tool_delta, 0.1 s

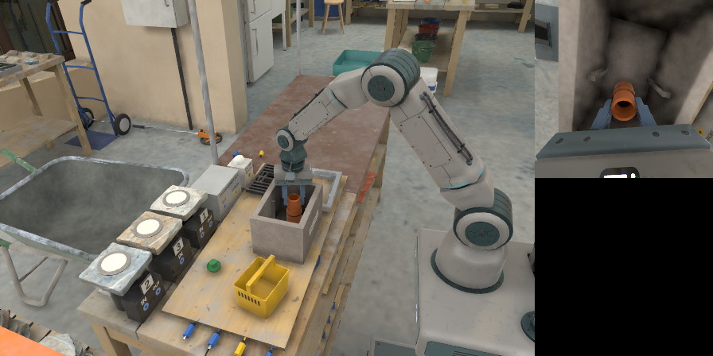R 40 761 973, 1 100 -1, -100 1 4, 40. Base. Camera 867, -3 57 82, 100 6 0

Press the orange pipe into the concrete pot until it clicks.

R500500513500500500490 B500500500
